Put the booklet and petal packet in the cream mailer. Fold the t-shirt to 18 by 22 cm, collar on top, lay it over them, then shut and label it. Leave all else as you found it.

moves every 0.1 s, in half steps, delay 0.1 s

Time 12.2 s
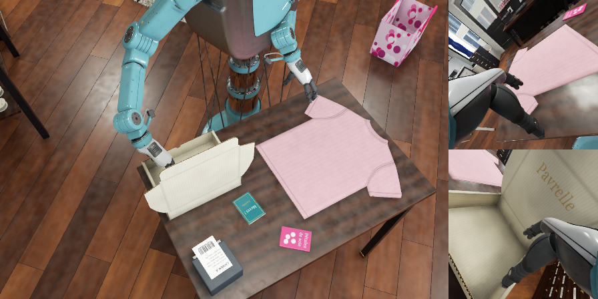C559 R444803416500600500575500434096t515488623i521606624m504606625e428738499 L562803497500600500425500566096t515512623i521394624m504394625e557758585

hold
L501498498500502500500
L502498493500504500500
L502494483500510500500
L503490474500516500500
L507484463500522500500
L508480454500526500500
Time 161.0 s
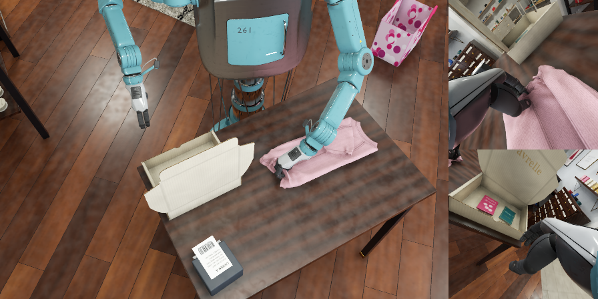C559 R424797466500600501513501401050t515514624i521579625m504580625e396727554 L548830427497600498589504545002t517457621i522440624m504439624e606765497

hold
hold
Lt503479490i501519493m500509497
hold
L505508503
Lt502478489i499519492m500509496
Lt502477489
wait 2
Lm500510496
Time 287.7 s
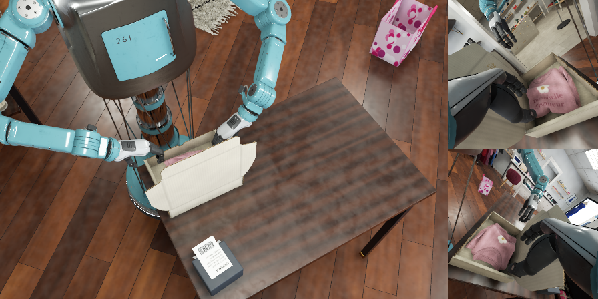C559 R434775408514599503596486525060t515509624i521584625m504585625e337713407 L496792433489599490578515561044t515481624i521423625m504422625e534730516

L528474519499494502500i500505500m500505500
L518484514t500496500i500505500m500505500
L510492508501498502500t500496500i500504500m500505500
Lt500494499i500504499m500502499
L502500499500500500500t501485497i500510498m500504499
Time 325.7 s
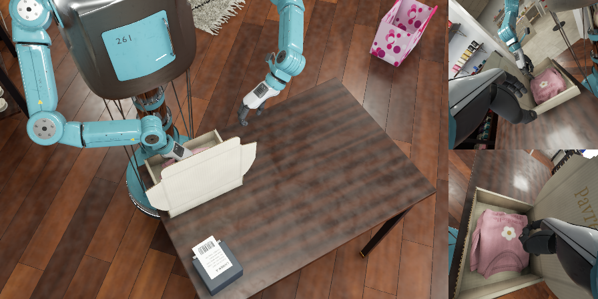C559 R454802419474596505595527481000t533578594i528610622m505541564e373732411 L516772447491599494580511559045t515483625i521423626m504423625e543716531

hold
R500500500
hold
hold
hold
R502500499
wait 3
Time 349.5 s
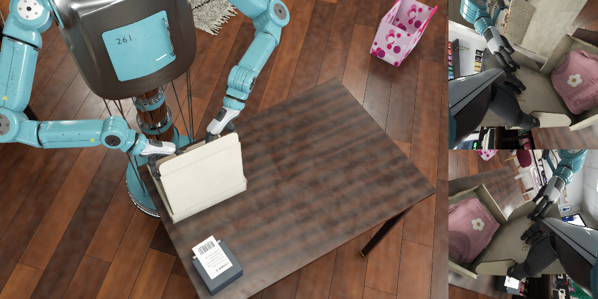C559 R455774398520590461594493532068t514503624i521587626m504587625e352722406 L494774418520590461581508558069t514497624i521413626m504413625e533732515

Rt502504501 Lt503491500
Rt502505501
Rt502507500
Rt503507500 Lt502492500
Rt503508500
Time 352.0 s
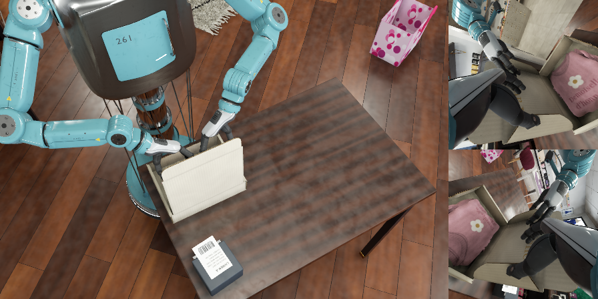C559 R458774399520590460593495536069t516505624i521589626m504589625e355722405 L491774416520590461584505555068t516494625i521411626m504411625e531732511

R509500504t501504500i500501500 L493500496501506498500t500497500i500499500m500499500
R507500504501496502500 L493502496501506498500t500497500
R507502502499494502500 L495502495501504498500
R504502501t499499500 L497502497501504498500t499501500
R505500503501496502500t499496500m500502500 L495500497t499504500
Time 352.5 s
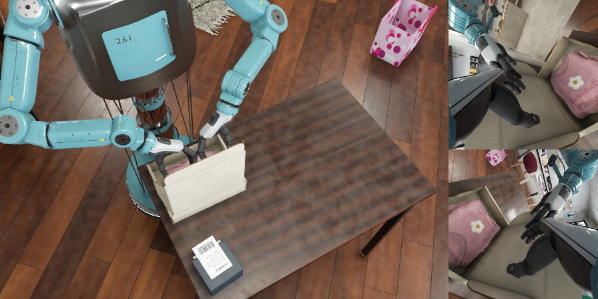C559 R460774399520590460592497540066t517508624i521590626m504588625e358721404 L490774415520590461586503552066t516492625i521410626m504411626e531732509

Lm500497500
Rt499497500m501504500 L495500497500502500500
R505500503 Lm500495499
Rm501505500
Lm500494499
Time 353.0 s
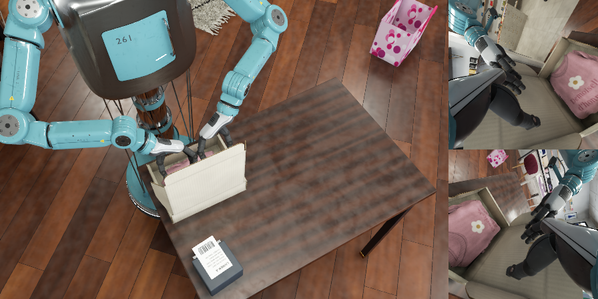C559 R460774399520590461591497541070t515504624i521590626m504588626e359720403 L489774414520590460586503550069t516496625i521410626m504413626e531732508

Rm500506499
R503498503 L496498499
R501498502 L498496501500500500500m500493499
R499496502500500500500 L501494504501498502500t500499500i500501500m500497500
R493492504 L502492508501494504500t500496500i500502500m500501500
R487486506501502502500t500502500i500499500m500499500 L505488511502492506500t500499500i500501500
R480482503503502503500t500506500i500497500 L509484518503490510500t500496500i500502500m500502500
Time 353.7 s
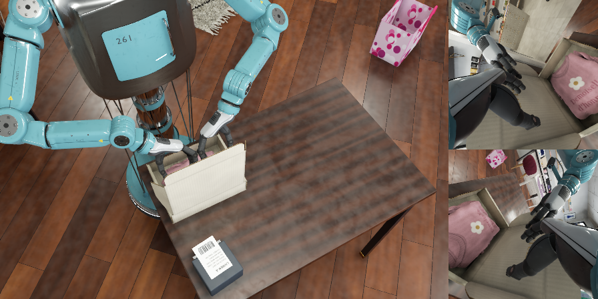C559 R460773400521590462591496541072t515504624i521590626m504593625e357720403 L490773415518590461585505552070t516495625i521411626m504409625e531732510

R478478504505502503500t500502500i500499500 L512478522503488512500t500487500i499509500m500505500
R475474499507504502500t500502500i500499500 L512474520502484516500t499497500i500504500
R471470493509504502500t500499500m500497500 L513472517503482518500t500496500i500502500m500503500
R467464484513506503500m500497500 L514470513505480519500t500488498i500508499m500507499
R465460476518508504500 L516470506506478521500t500500499i500502500m500503500
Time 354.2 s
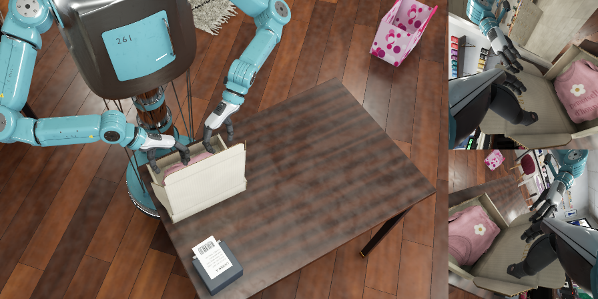C559 R453767400518592466592496538067t515507624i521588626m504590625e352716402 L492767420512593464577514562057t515488625i521417626m504415625e534730516

R461460471518508504500 L516470504504478524500t500499500i500503500
R460462467518510504500 L516470504504478522500t500505500i500499500m500501500
R462466469520510505500 L514470505504478522500
R467472470520510505500 L511472503504478522500t500500501i500501500m500503500
R474480472519508503500 L513472501506476523500t500496500i500503500m500501500
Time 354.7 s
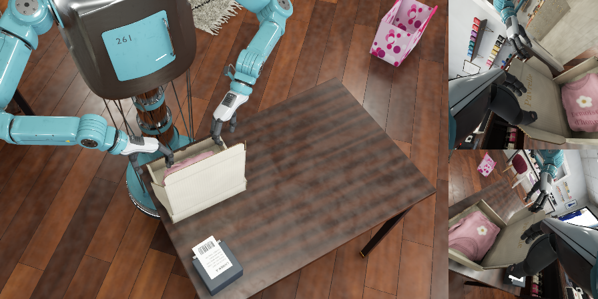C559 R443757393513597480595493530066t515507624i521588626m504588625e344707401 L496759422499595470559525577050t515485624i521421625m504419625e536729520

R483486476519508503500 L513474501506476523500t500498500i500502500m500502500
R487492476520510505500 L511476501504478522500t500495500i500503500
R489494476520510505500 L510476499504478522500t500490498i500506499m500504499
R491496474518510504500 L510476499504478522500t500501500i500501500m499500500
R492496471518510504500 L508478498504478522500t500495500i500504500m500503500
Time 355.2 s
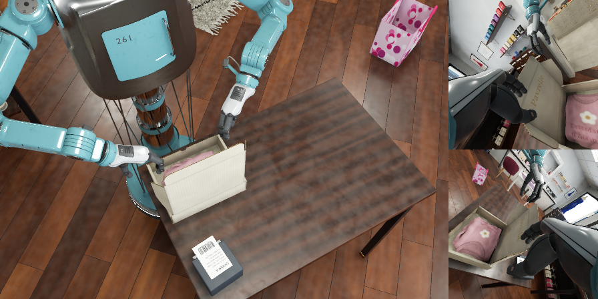C559 R438754387509600497598492520066t515507624i521588626m504588625e342705401 L498752422486595472535531588042t515480624i521425625m504422625e536729523

R496494470519510503500 L508480498504478522500t500504501i500499501
R498496471520510505500 L509480495504478524500t500501500i500501500
R501498473520510505500 L510482491504478524500m500502500
R501498473519510503500 L511482489506478521500t500499500i500501500m500502500
R503498472519510503500 L513482486506478521500t500497500i500502500m499500500
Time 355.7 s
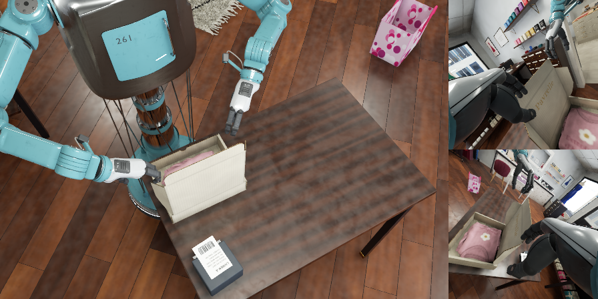C559 R437753380506599514599493510066t515507624i521588626m504588625e347705400 L500747421472592472510532594039t515480624i521427625m504425625e535730524

R505500474518510504500 L514482484504476522500t500492499i500506499m500501500
R510502476518510505500 L514486484504476522500t500499500i500502500
R513502478520510505500 L514490484504478522500t500494499i500505499m500503500
R519506480519510503500 L515494479504478522500t500503501i500498501m500501501
R525512485518508504500 L513498480504478522500m500501500
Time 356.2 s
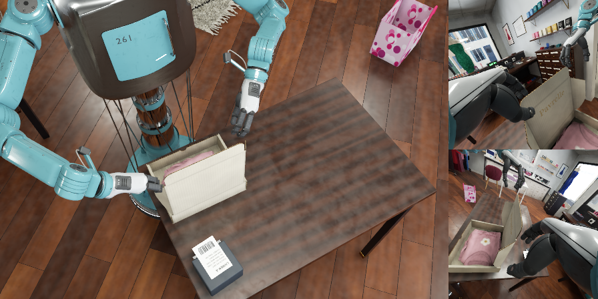C559 R439752374504595531600496500066t515507624i521588626m504588625e355706398 L503742417460586468484527595032t515476624i521431625m504427625e533732522

R530518490518508504500 L511504480504478522500
R533520493516508504500 L509510479503480520500i500499500m500501500
R532520495513508503500 L507512479504484515500
R528516497511506503500 L507512481504486514500
R522514498509506502500 L504510484501488510500
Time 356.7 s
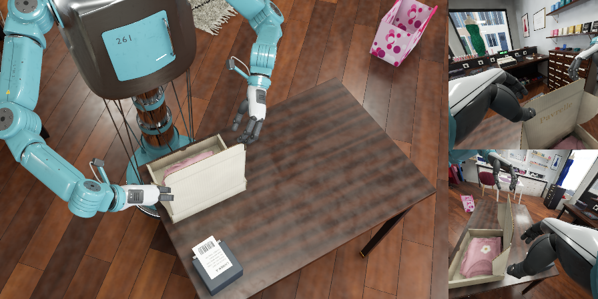C559 R446756372504589545600499492066t515507624i521588626m504588625e367708397 L506744411451579463462519591034t515478625i521429626m504428625e529736519

R518510499506504500500 L503510489500490508500
R512508499504502501500 L502508493502494506500
R508504498502502501500 L501504496
hold
R502500499
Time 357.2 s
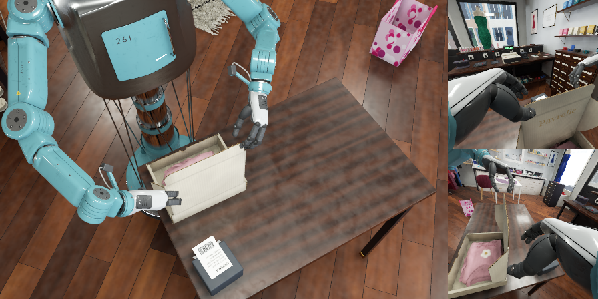C559 R451759372505586551599501489066t515507624i521588626m504588625e374709397 L506745408448576461455515588034t515478625i521429626m504429625e526739517

L500500500
hold
L500502500t500498500i500501500
L498506499t500499500m500501500
L495510495501498502500t500497500i500503500m500503500
L490512494t500496499i500503499m500502499
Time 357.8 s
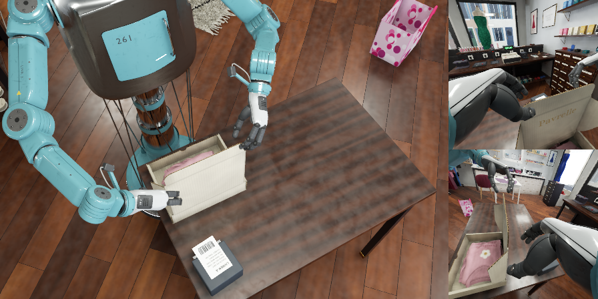C559 R451759372505586551599501488066t515507624i521588626m504588625e374709397 L506746408448576461455515588032t515477625i521430626m504429625e526739517

L488516493t501488498i500507499m500504499
L487518491t500497500i500503500m500504500
L487518491t500494499i500504500m500502500
L488514493t499502501i500500501
L491512496t500497500i500502500m500501500
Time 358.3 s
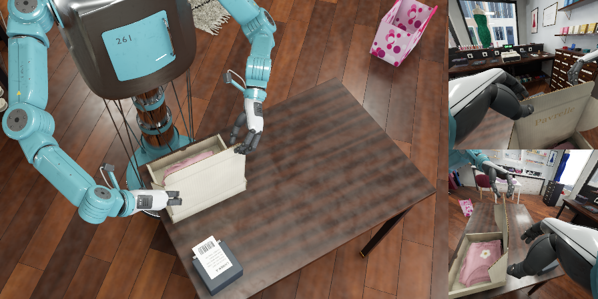C559 R451759372505586551599501488066t515507624i521588626m504588625e374709397 L503751406448576460454514588019t516469624i521436625m504434625e523741516

Lt501488497i500508498m500505499
L499502498t500499499i500502499m500500501
Lt499504501i500498501m500501501
Lt499503502i500501501m500503501
Li500502501m500505500
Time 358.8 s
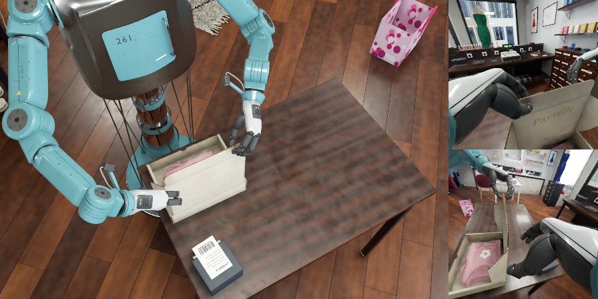C559 R451759372505586551599501488066t515507624i521588626m504588625e374709397 L502752405448576460454514588016t515468624i521437625m504435626e522742515

Lt500496501i500505500m500506500
Lt500495500i500505500m500506500
Lt500495500i500506500m500506500
Lt500494500i500506500m500506500
Lt500495500i500506500m500506500
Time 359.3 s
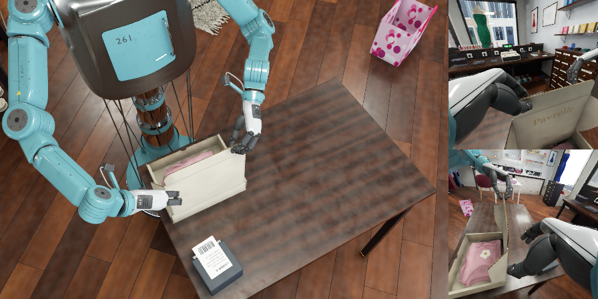C559 R451759372505586551599501488066t515507624i521588626m504588625e374709397 L502752405448576460454514588003t515462625i521445626m504445626e522742515

Lt500499499i500502499m500501499
Lt501488495i499509496m500503497
Lt503476488i499516491m501507495
Lt504467483i498519489m501509495
Lt504468484
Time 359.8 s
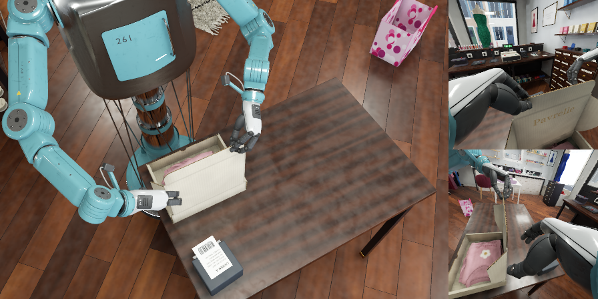C559 R451759372505586551599501488066t515507624i521588626m504588625e374709397 L502752405448576461454514588000t516461624i523448626m505448624e522742515

Li496520490m500509496
Lt503470485
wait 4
L501498502
hold
L502498501
hold
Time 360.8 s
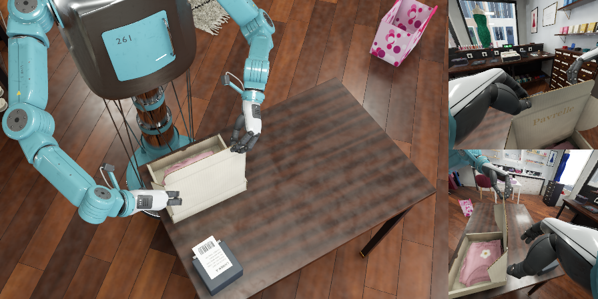C559 R451759372505586551599501488066t515507624i521588626m504588625e374709397 L502752406448576460454514588000t515459624i520447626m504448624e522742515

hold
hold
L499500502498500499500
L497500505495500497500i499521489m501510495
L496500507491500496500
L493500512486502494500
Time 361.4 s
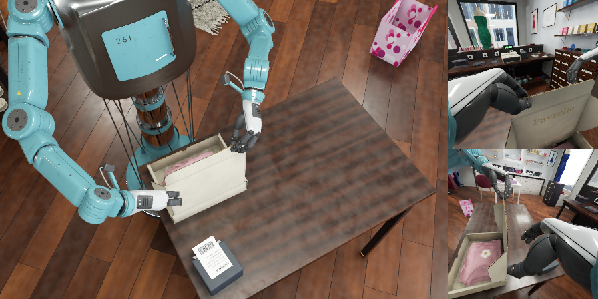C559 R451759372505586551599501488066t515507624i521588626m504588625e374709397 L502752406449576459454516587000t515459624i520447626m505448624e522742516

L490500517480502489500
L491502519478500487500
L488502518476500488500
L488502518476500488500
L490504517476500488500
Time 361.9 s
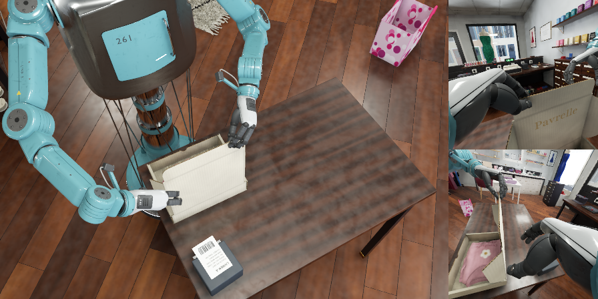C559 R451759372505586551599501488066t515507624i521588626m504588625e374709397 L500752410455572447457535583000t516459624i521447626m506448624e519745525

L490504517474500488500
L490506517474500488500
L490508517476500488500
L492510515476500488500t502472486i498523488
L494512514476500488500
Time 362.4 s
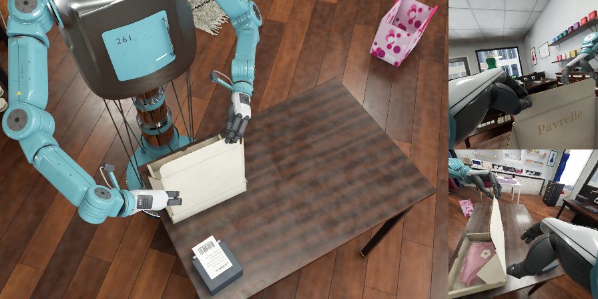C559 R451759372505586551599501488066t515507624i521588626m504588625e374709397 L498753414463563432462557573000t517459623i521446626m506449624e512749535

L493514512476500488500
L494516510476500488500
L496518507478500489500
L497518505483500490500t500474487i497525487m499510494
L499518502490500492500
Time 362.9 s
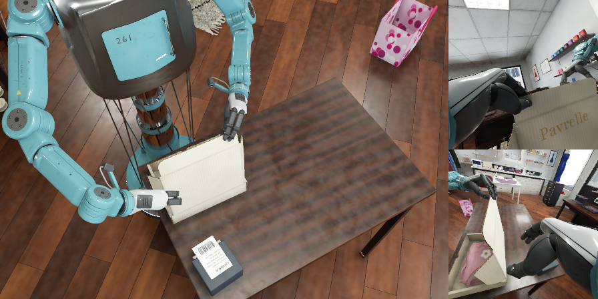C559 R451759372505586550599501488066t515507624i521588626m504588625e374709397 L497754416469550419469576558000t518457623i522444626m506448624e508750540

L498516501495500495500
L499516498
hold
Lt498475488i496527487
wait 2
L501514496502500499500
L499516496t497476488i496528486
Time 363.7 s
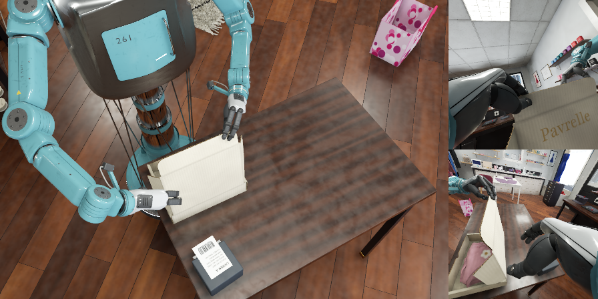C559 R451759372505586550599501488066t515507624i521588626m504588625e374709397 L496755417471545416472580553000t519456623i522443627m505448624e507750541

L499518498499500498500
L498522499499500496500
L498524501499500496500
L498526501499500498500t497477489m500511494
L499528498499500498500
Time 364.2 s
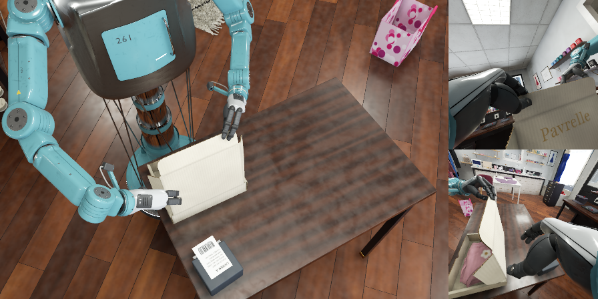C559 R451759372505586550599501488066t515507624i521588626m504588625e374709397 L496755418471543414474582550000t518456623i522443627m505448624e507750541

L499528498499498498500t501474486i497526488m500510495
L499528496501498498500
L499528496
hold
L501526496
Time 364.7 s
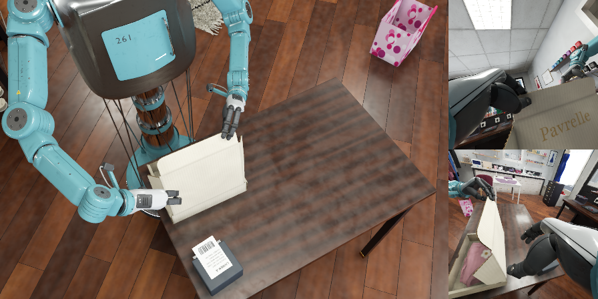C559 R451759372505586550599501488066t515507624i521588626m504588625e374709397 L495756419472540413475585547000t519454622i521442627m504447625e506751542

hold
hold
L500526494504500499500
L501528496
L501530496501500498500
L501532496501500498500
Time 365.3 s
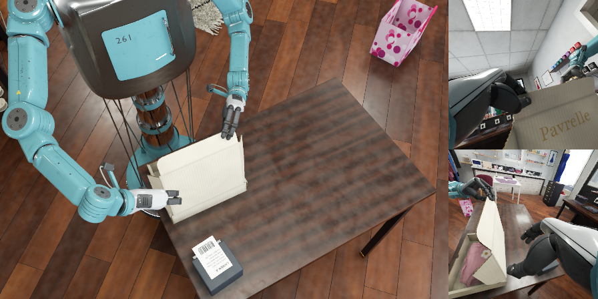C559 R451759372505586550599501488066t515507624i521588626m504588625e374709397 L495756419472539412476586546000t519454622i521442627m504447625e506750542

L501534496501498498500
L501534496501498498500
L501534496501500498500
hold
hold
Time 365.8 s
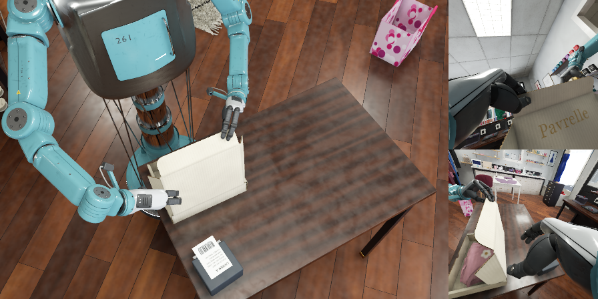C559 R451759372505586550599501488066t515507624i521588626m504588625e374709397 L495758419473535410478588541000t519453621i521442627m504445626e506751541

L500526494506498500500
hold
hold
hold
L501526496506500500500
